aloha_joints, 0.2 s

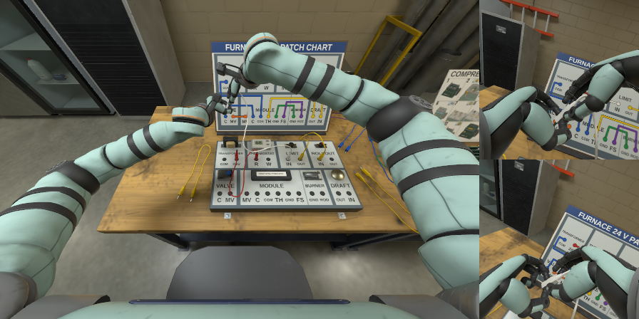R joints 85 34 -58 88 80 -84 103, 582 29 263, -1 38 -92, 100 -1 -1, 21, tips 13 24 103, 20 58 105, 5 58 104. L joints 56 41 -49 110 33 -72 150, 583 33 236, 44 -76 -47, -86 -50 0, 3, tips 15 -27 91, 15 -48 92, 5 -38 52. Torso joints 274. Base. Head 0 49. Camera 120 0 572, 58 0 -81, 0 -100 0
[0.983, 0.712, -0.847, 1.927, 0.576, -1.260, 2.621, 0.03, 0.015, -0.027, 0.091, 0.015, -0.048, 0.092, 0.005, -0.038, 0.052, 1.482, 0.599, -1.017, 1.533, 1.402, -1.460, 1.800, 0.26, 0.013, 0.024, 0.103, 0.020, 0.058, 0.105, 0.005, 0.058, 0.104, 0.274, 0.000, 0.000, 0.000, 0.000, 0.851]

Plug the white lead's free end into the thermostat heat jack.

[0.983, 0.712, -0.847, 1.927, 0.576, -1.259, 2.621, 0.00, 0.016, -0.035, 0.087, 0.016, -0.041, 0.088, 0.005, -0.037, 0.053, 1.483, 0.599, -1.017, 1.533, 1.402, -1.460, 1.800, 0.23, 0.013, 0.025, 0.104, 0.020, 0.056, 0.105, 0.005, 0.054, 0.105, 0.274, 0.000, 0.000, 0.000, 0.001, 0.849]
